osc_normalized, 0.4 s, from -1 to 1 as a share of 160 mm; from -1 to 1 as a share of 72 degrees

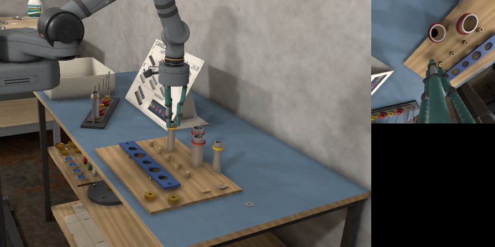R 508 -130 115, 1 0 -100, -4 -100 0, 25. Base. Camera -215 -1425 693, 48 80 -37, 87 -50 5

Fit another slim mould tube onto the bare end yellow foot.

[-0.006, 0.310, 0.218, 0.000, 0.000, 0.000, 0.77, 0.000, 0.000, 0.000]
